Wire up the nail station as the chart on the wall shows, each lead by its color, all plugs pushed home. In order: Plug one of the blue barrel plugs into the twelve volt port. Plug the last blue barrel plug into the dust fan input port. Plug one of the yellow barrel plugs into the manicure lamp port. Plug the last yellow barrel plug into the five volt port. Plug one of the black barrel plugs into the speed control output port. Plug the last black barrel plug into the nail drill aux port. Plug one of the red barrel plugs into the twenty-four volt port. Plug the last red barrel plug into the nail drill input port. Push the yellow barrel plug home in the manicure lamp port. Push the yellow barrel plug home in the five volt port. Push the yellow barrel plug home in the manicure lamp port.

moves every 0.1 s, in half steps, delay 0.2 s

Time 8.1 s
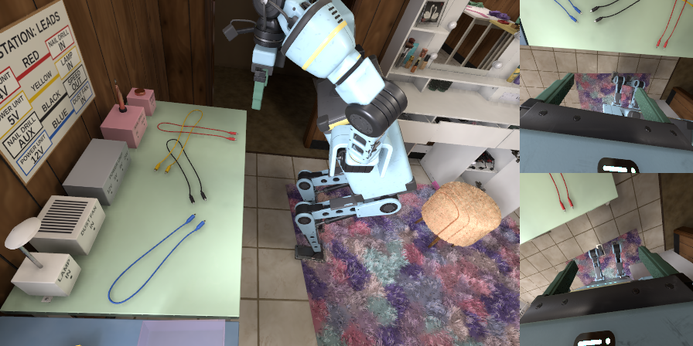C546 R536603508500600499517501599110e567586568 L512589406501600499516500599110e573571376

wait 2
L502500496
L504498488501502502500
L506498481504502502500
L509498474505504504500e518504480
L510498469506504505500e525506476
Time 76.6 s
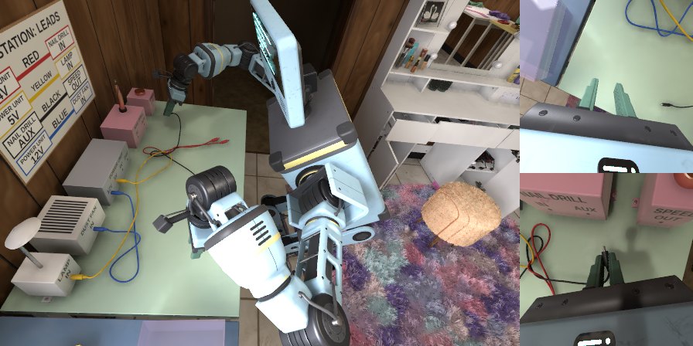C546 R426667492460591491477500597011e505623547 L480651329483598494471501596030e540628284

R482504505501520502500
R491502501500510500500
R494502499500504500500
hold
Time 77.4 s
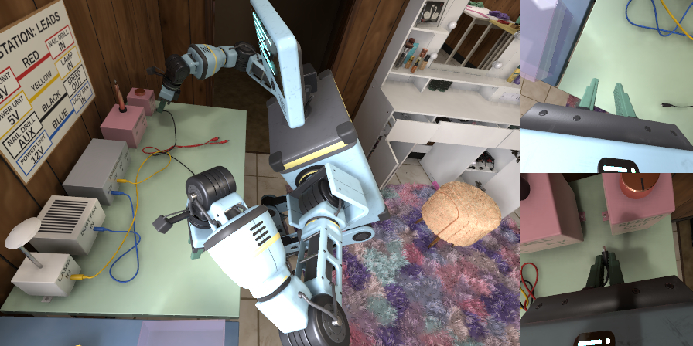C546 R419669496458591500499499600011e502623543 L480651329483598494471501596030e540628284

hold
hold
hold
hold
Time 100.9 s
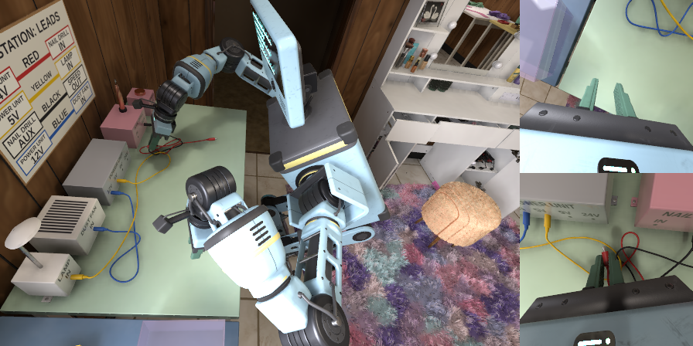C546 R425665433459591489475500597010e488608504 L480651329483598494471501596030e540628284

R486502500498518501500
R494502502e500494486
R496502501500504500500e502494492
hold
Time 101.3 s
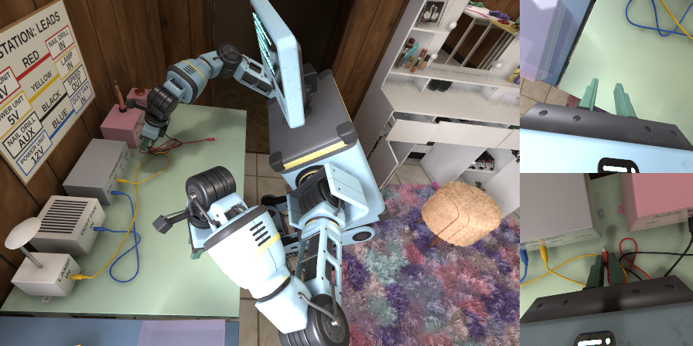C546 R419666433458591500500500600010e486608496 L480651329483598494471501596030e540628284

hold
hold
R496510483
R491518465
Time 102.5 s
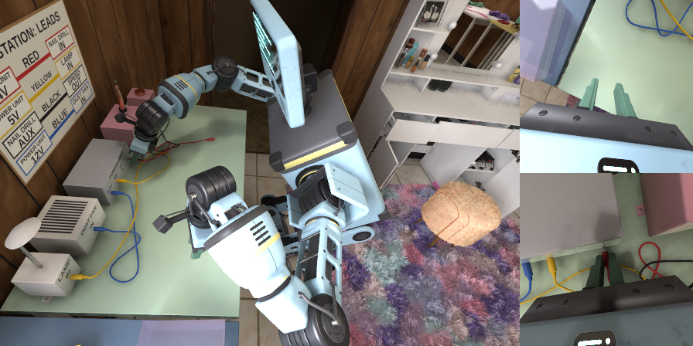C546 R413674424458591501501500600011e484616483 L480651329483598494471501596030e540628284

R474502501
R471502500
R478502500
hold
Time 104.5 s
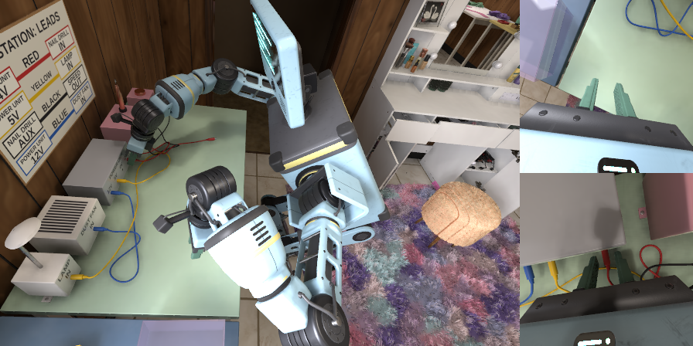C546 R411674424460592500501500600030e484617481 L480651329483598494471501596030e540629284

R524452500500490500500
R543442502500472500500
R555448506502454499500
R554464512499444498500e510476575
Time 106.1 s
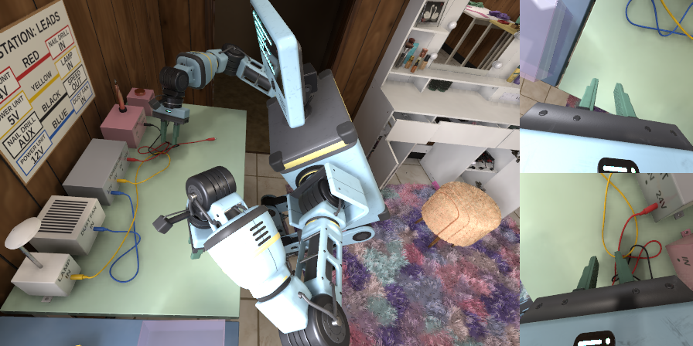C546 R442661438492591460402500520030e489618522 L480651329483598494471501596030e540628284

R537504530499440498500e502518513
R537504533499440498500
R539502532500440500500
R537506530502440499500
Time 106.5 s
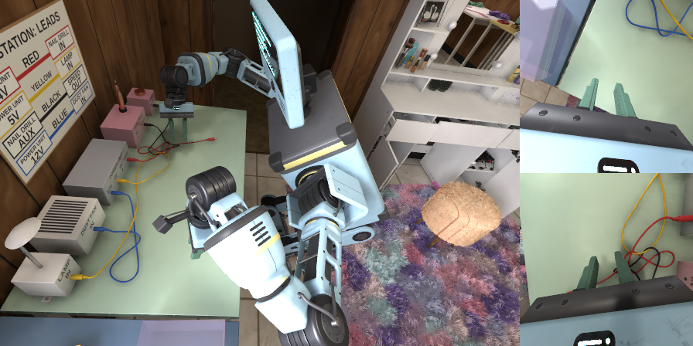C546 R452662445512591461405500470030e491624527 L480651329483598494471501596030e540629284

R536502531501440497500e498510501
R537504533499442498500e499506503 Le502500499
R536504536499442498500e501508504
R535502534499440498500e500504500
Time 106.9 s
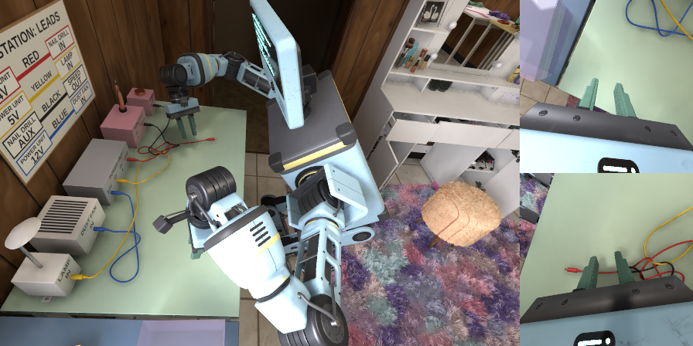C546 R459663451527591469424500435030e490626527 L480651329483598494471501596030e539629284

R535504534501440497500
R534500532500440500500
R534506535502440499500e499500498
R531506535502440499500e505482504
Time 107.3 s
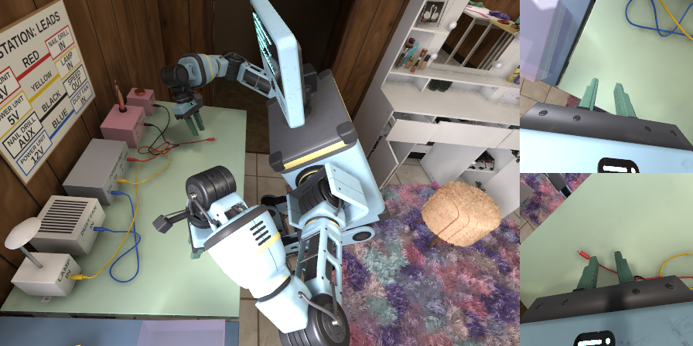C546 R467663459539591485464500407030e491628528 L480651329483598494471501596030e540628284

R529508531499440498500e509458503
R524512528499442498500e506458498
R519516524500444500500e504476495
R511522517502452499500e499488491
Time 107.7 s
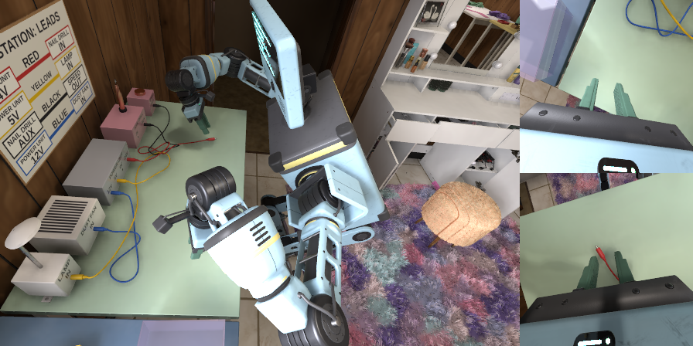C546 R473665465542591501503500400030e491624529 L480651329483598494471501596030e540629284

R504520509502464499500e498482487
R501512504500478500500
R501506502500490500500
R498504501500496500500
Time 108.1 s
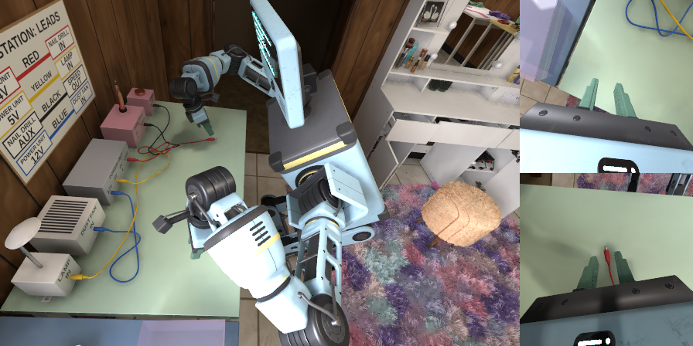C546 R475669468540591515534500406030e492619527 L480651329483598494471501596030e540628284

R497502499500498500500
hold
hold
hold
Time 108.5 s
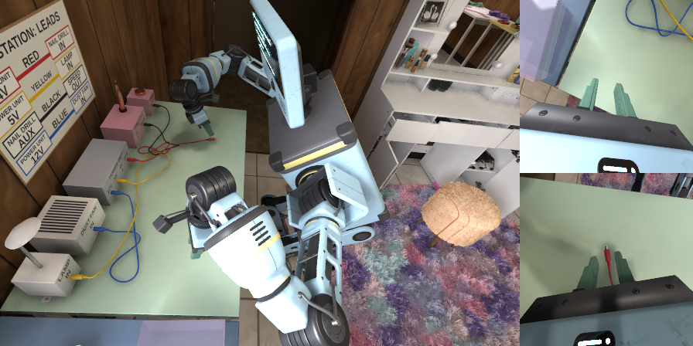C546 R475670468539591516538500407030e491619526 L480651329483598494471501596030e540628284

R504522502500504500500
R505542504500508500500
R505548504
R503538501500504500500e500514507
R502526499e501508504
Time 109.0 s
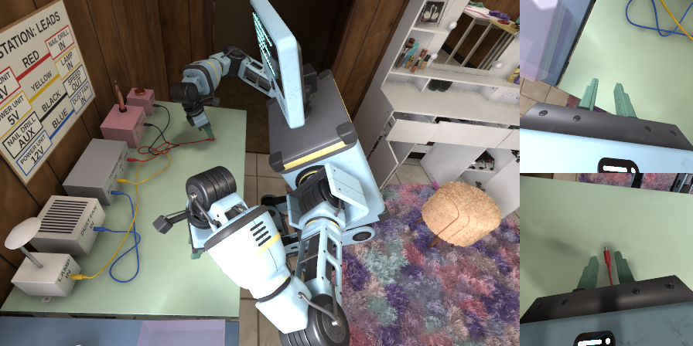C546 R476674469540590515535500406030e491622527 L480651329483598494471501596030e540628284

R500516500e499502498
hold
hold
hold
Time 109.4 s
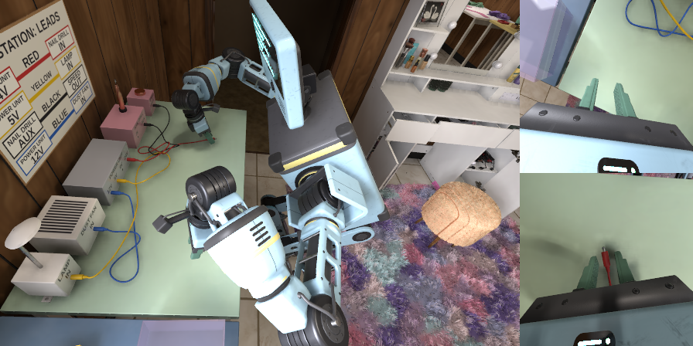C546 R476680469540590514533500406031e491624528 L480650329483598494471501596030e540628284

R500504500500500500470
hold
hold
hold
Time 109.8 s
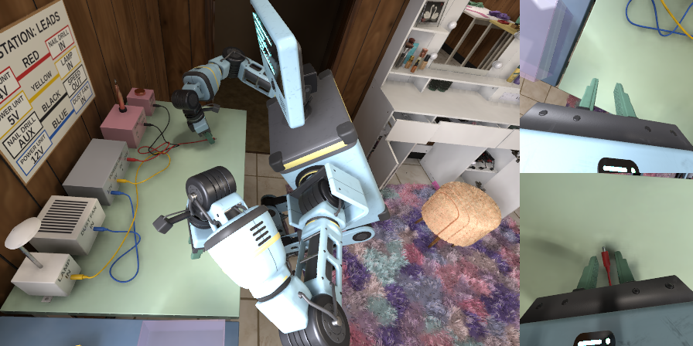C546 R476680468540590514533500406020e491624528 L480651329483598494471501596030e540628284

hold
hold
hold
R499476503501510502500
R498448501501524502500
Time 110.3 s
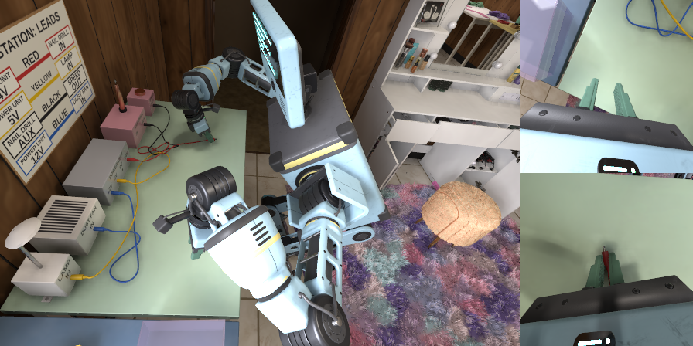C546 R476680469540591514533500406011e491624528 L480651329483598494471501596030e540628284

R492434496500540500500
R487440492500552500500e514470510
R480458492500558500500
R473476492500560500500
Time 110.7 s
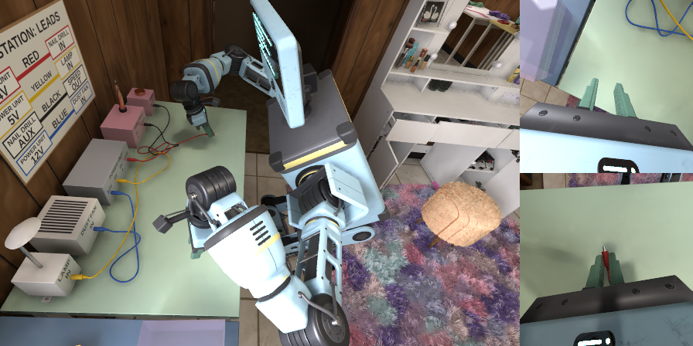C546 R475672469541591507517500401011e493621530 L480651329483598494471501596030e540628284

R470490491500560500500
R470496491500560500500e509496513
R468500493501558502500e513492515
R467500491499558503500e513492515
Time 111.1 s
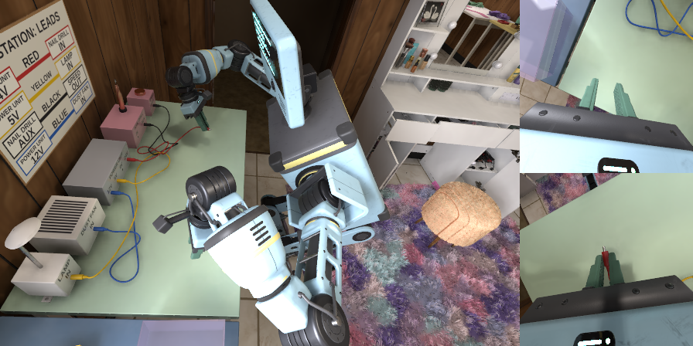C546 R469665466540591486467500406011e496618533 L480651329483598494471501596030e540628284

R467502491498560501500e512500518
R467498494500560500500e515496519
R465500495500560500500e513496515
R465498495501560502500e515490514
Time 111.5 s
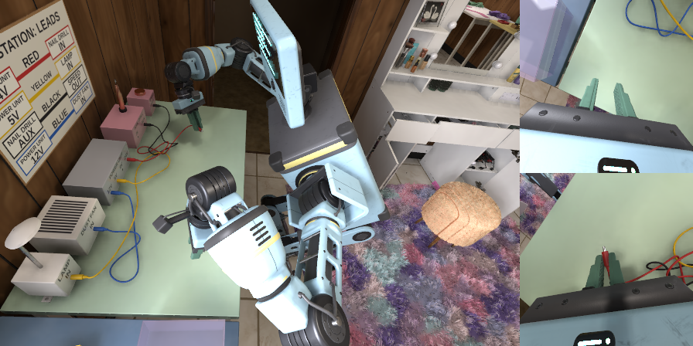C546 R462665465530591470430500429011e499617537 L480651329483598494471501596030e540628284

R465500495501558502500e513490513
R465500495501560502500e512490511
R465500495500560500500e511498512
R464500498498560501500e508504512
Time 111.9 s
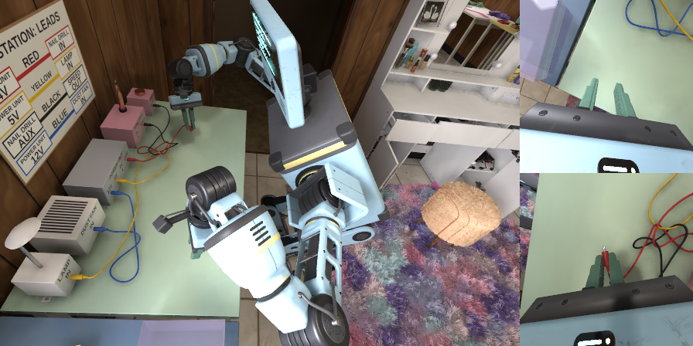C546 R454665463514591460406500467011e501615539 L480651329483598494471501596030e540628284

R464498498499560503500
R464498498501560502500e505496504
R463498499500560500500
R463498499500560500500e498498497
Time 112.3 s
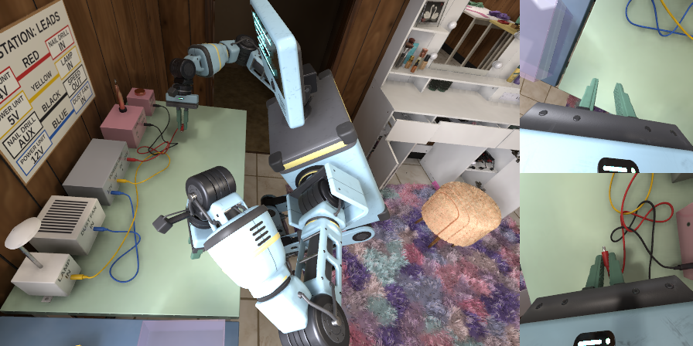C546 R446664463495591458401500511011e503615541 L480651329483598494471501596030e540628284

R464498500501560502500e495504496
R467500501501560502500
R465500502500560500500e490496485
R464496500498560501500e487496480
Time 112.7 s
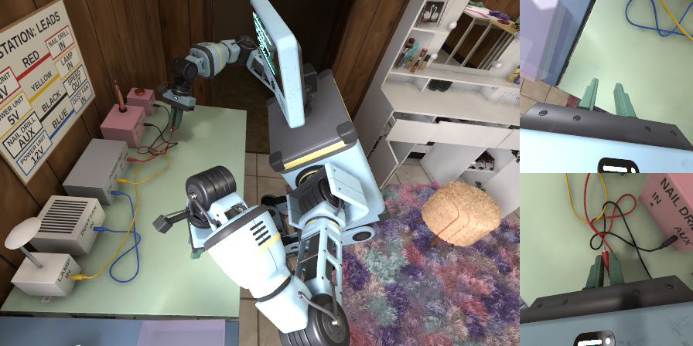C546 R439664463477591465416500554011e502614539 L480651329483598494471501596030e540628284

R465500502501560502500
R466498504501560502500
R463500503500560500500e479500469
R462504504500560500500
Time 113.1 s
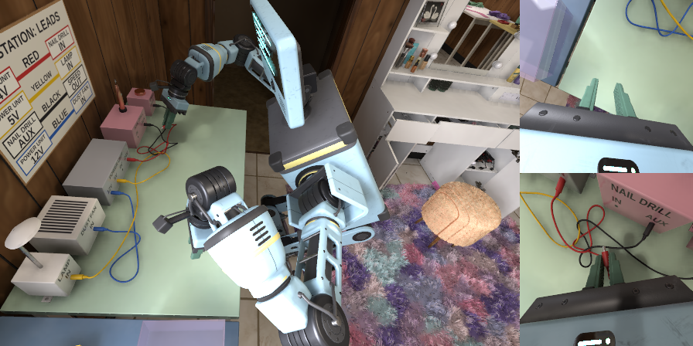C546 R432664463466591476442500582011e499613536 L480651329483598494471501596030e540629284

R460508505501556502500
R462506504499546503500
R473506504500532500500
R485506503500520500500
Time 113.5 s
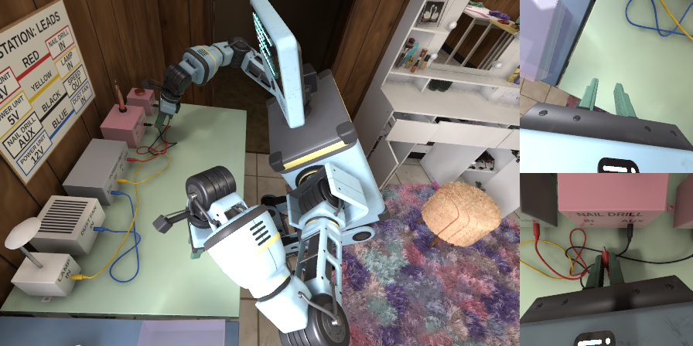C546 R423665464458591495487500599011e494612526 L480651329483598494471501596030e540628284

R491502501501510502500
R496500501
R497500499500502500500
hold
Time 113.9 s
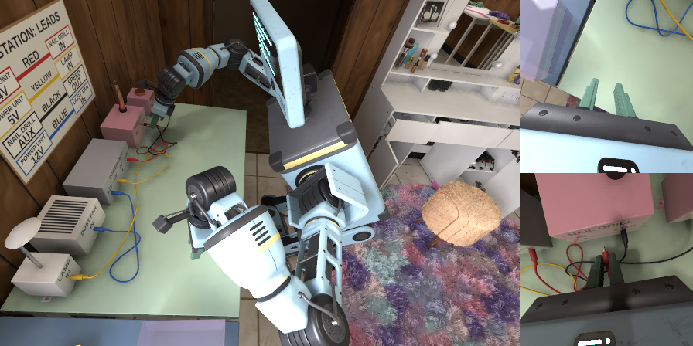C546 R419666465458591500500500600011e492612523 L480651329483598494471501596030e540628284

hold
hold
R498508482
R494518466
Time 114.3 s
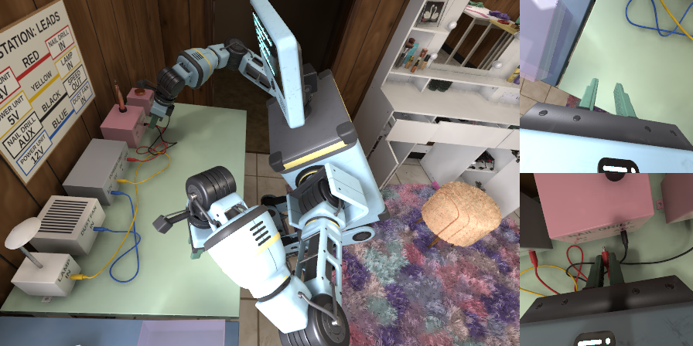C546 R419666465458591501501500600011e492612523 L480651329483598494471501596030e540628284

R488524457e481508462
R486524461e484506462
R483520475e487508470
R480516489
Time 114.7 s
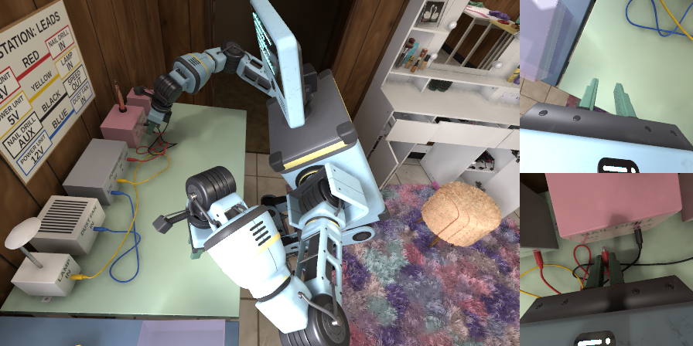C546 R417670458458591501501500600011e489614518 L480651329483598494471501596030e540628284

R483512497
R484510498
R484506498
R482500498
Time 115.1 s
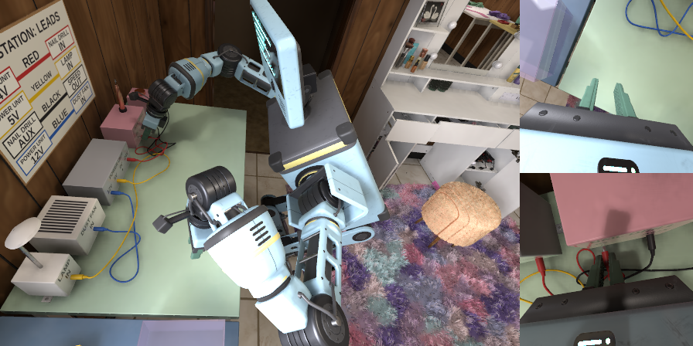C546 R413673455458591501501500600011e487616512 L480651329483598494471501596030e540629284

R476500500
R474500501
R477500501
hold
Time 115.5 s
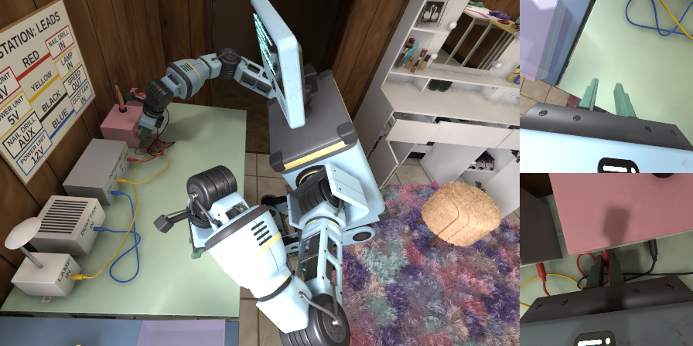C546 R411673455459591501501500600011e486618510 L480650329483598494471501596030e540629284

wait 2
R496500501499500503500
R506498501500500500500
R507498500499500498500
R507498500
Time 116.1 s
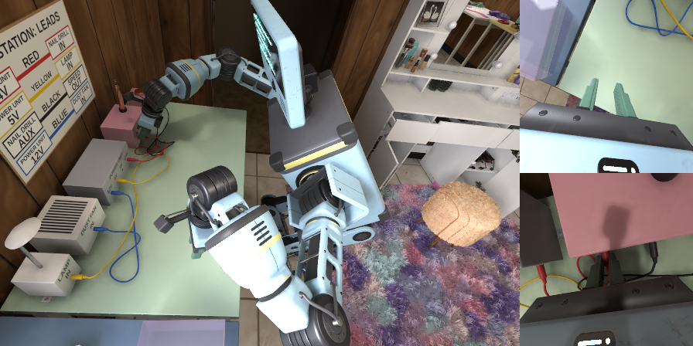C546 R411673455459591501501499600011e486617510 L480651329483598494471501596030e540629284

hold
hold
R507498500501500497519
hold
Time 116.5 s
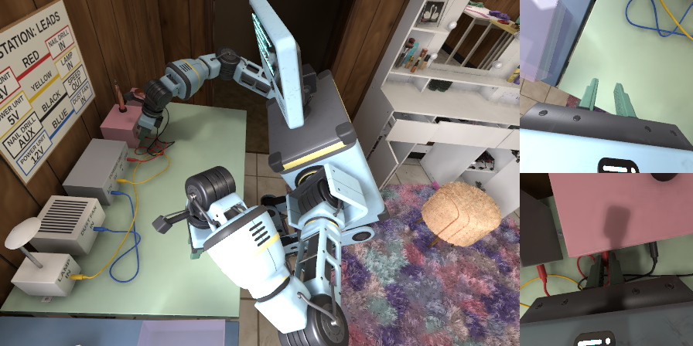C546 R411673455459591500501500600011e486618511 L480651329483598494471501596030e540629284

R504498499
R500500500500500500500
R500498500
R510478500
R522454500500500500504e514466510
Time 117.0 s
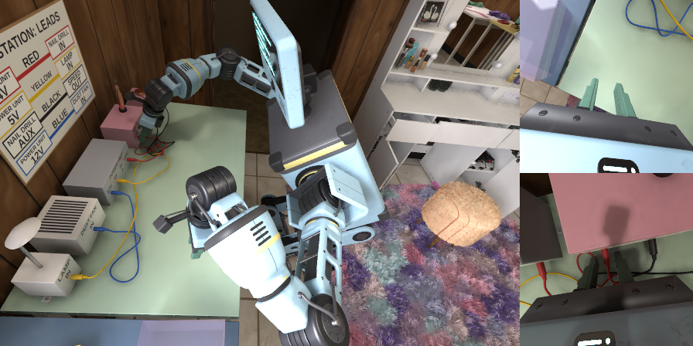C546 R412673455460592500501500600030e486617511 L480651329483598494471501596030e540629284

R543436500
R565428499500500500512
R575428500e528466537
R579428499499500498516e521486539
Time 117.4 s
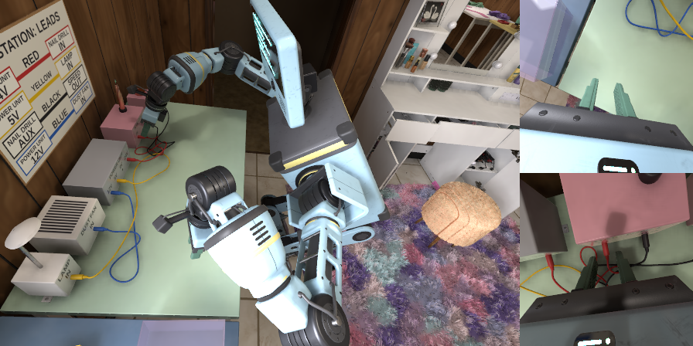C546 R417664455460592500501500600034e489611513 L480651329483598494471501596030e540628284

R582432500e513506537
R578436500500500500510e512502528
R562448502e511492517
R544462501
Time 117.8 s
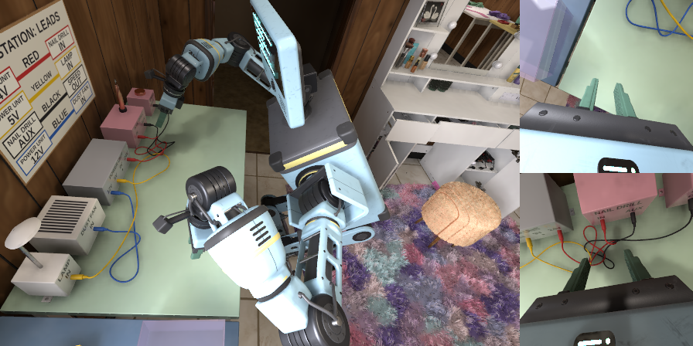C546 R436647455460592500500501600069e494607523 L480651329483598494471501596030e540628284

R524480500
hold
hold
hold
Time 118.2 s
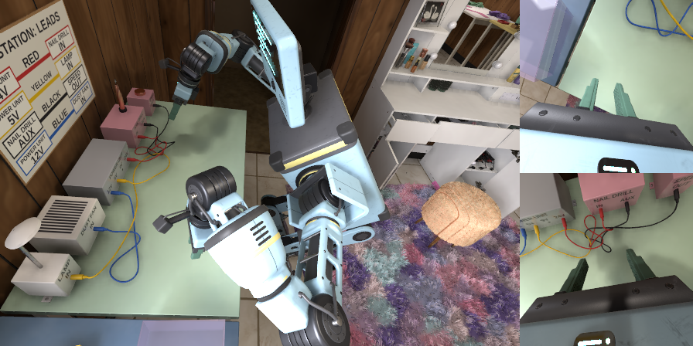C546 R444641455460592500500500600070e496606524 L480651329483598494471501596030e540628284

L475504495499502503500
L446508491499504506500
L418512486498508508500
L401512483498510511500
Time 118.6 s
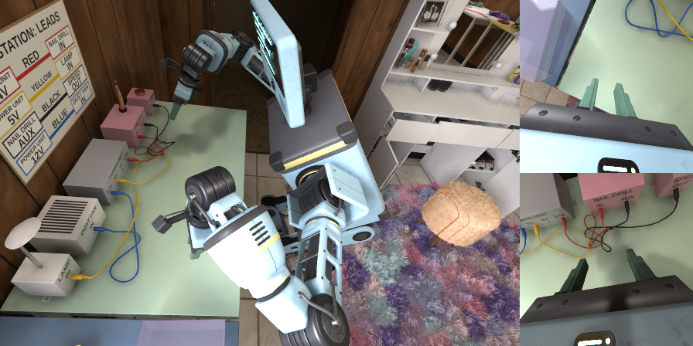C546 R444641455460592500500500600070e496606524 L477651329482598494472501596030e537628284

L393514481496510512500
L390514481496510512500
L388514482497512514500e454496522
L388516482497512514500e452492525
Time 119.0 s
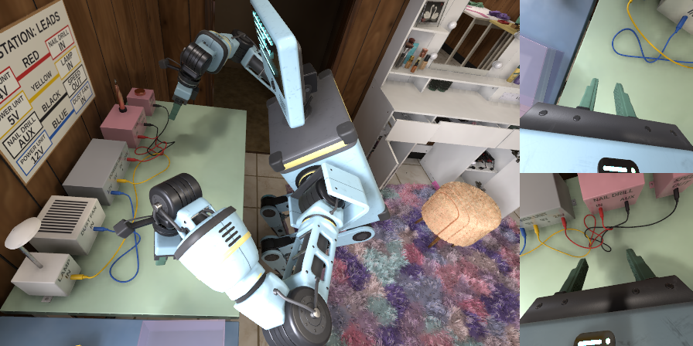C546 R444641455460592500500500600070e496606524 L455654325474596494479501598030e528628288

L390514481497510514500e453492527
L390514481499510513500
L397518483499512513500
L408524485498512511500
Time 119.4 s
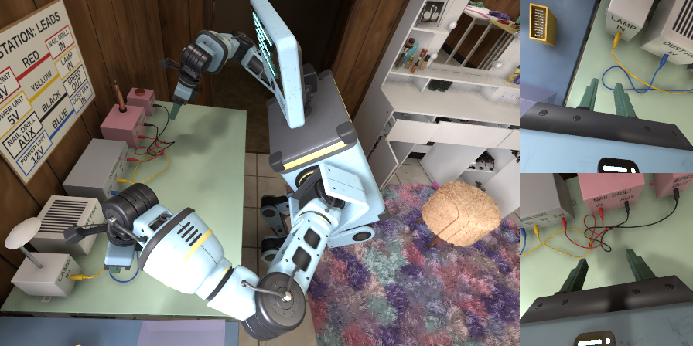C546 R444641455460592500500500600070e496606524 L432657321466594495487500599030e517626294

L437528489498512508500
L468526495499510506500
L489518498501506504500
L496510501501504502500
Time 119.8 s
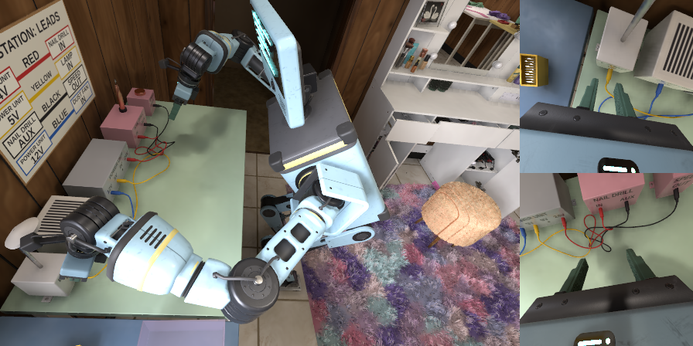C546 R444641455460592500500500600070e496606524 L415663319460592498496500600030e510629299

L498506501
L500504500
hold
hold
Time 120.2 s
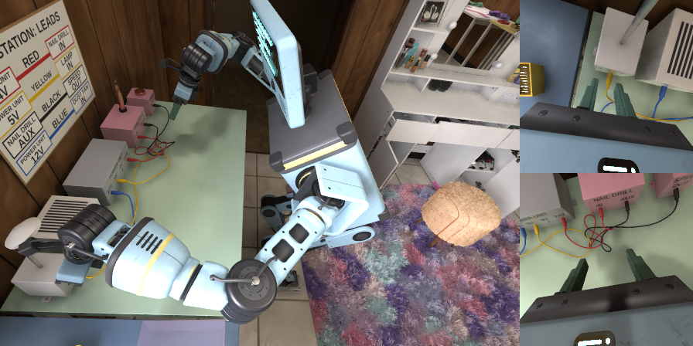C546 R444641455460592500500500600070e496606524 L414665319459591499498500600030e510630299

hold
L492524506498502501495
L483546511
L485550510501502502500
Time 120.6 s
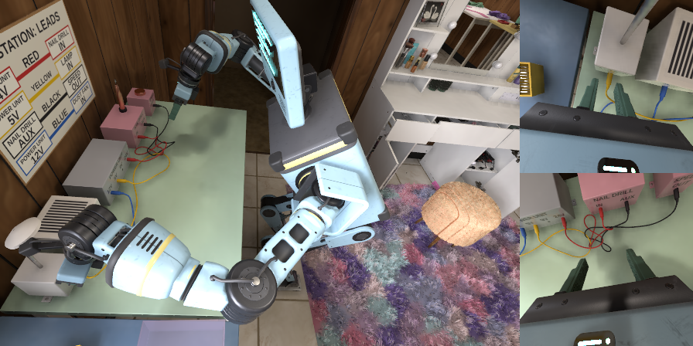C546 R444641455460592500500500600070e496606524 L414666319459591499498500600030e510630299

L493538504
L498520501
L500508500
hold
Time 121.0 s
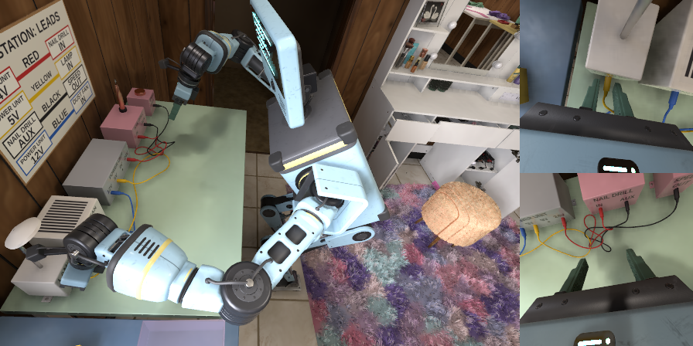C546 R444641455460592500500500600070e496606524 L412676320458591500500500600025e508634299

L500500500500500500475
hold
hold
hold
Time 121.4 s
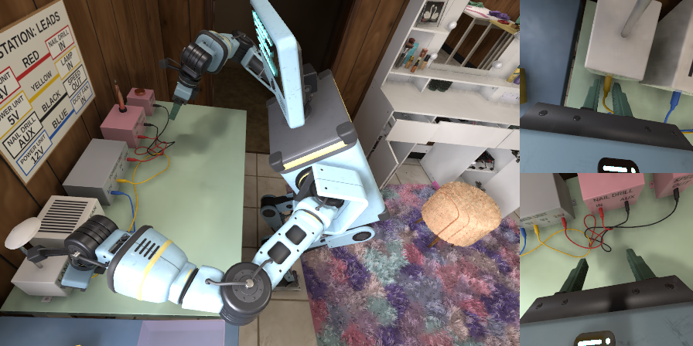C546 R444641455460592500500500600070e496606524 L412676320458591500500500600012e508634299

hold
hold
L493500500e492492506
L486500500
L483500500498500501500
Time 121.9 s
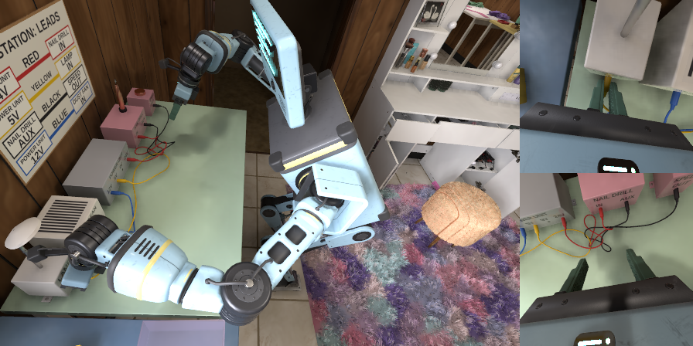C546 R444641455460592500500500600070e496606524 L412676320459591500500500600010e508633300

hold
hold
L497500499501500502500
L507500500501500497500
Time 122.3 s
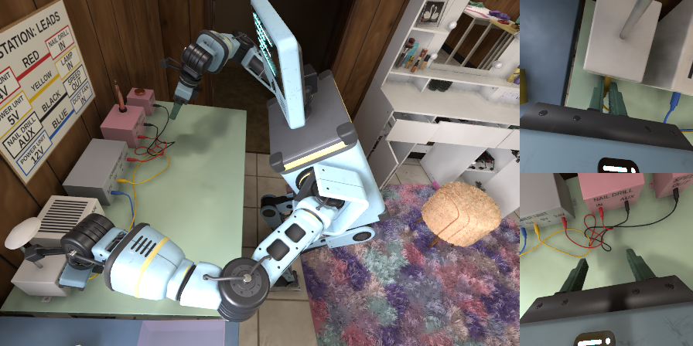C546 R445640455460592500500500600070e496606524 L411676320460592500500500600010e507633301

L510500500
hold
hold
hold
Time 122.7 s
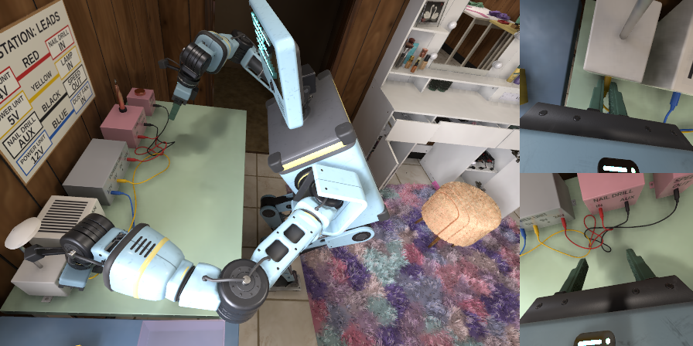C546 R444641455460592500500500600070e496606524 L411676320460592500500500600010e507633300

L506500501501500497520
hold
hold
hold
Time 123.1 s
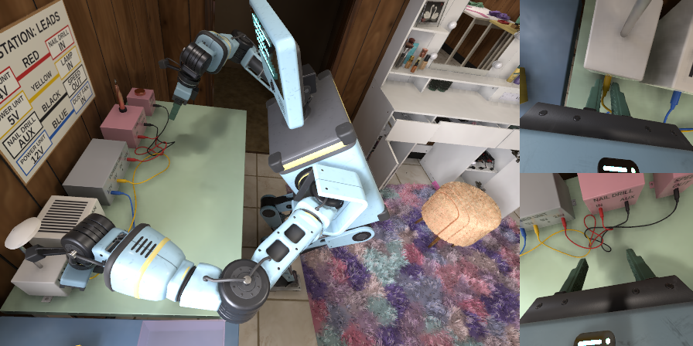C546 R444641455460592500500500600070e496606524 L412676320461592500500500600024e508633300

L502498499
L510476500
L522452504
L540438519
L549438539
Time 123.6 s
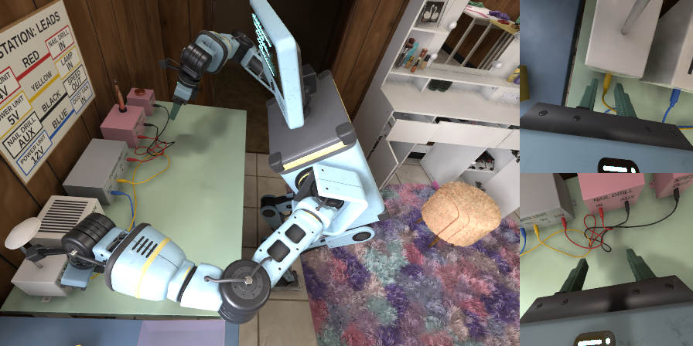C546 R444641455460592500500500600070e496606524 L413674320462592500500500600030e508632300

L531456571e501476502
L506476598500500500500e475478524
L492492612498500501500e458484538
L487498616e452488547
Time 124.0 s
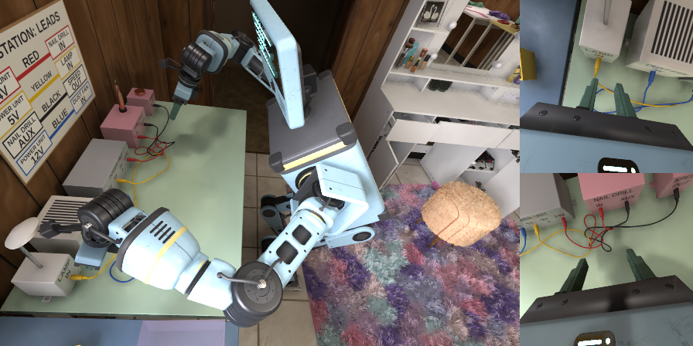C546 R444640455460592500500500600070e496606524 L421661331461592500500500600030e509627300

L486498614501500502500e450488551
L486498611e452488557
L486498611501500502500e452488561
L487498613e451488570
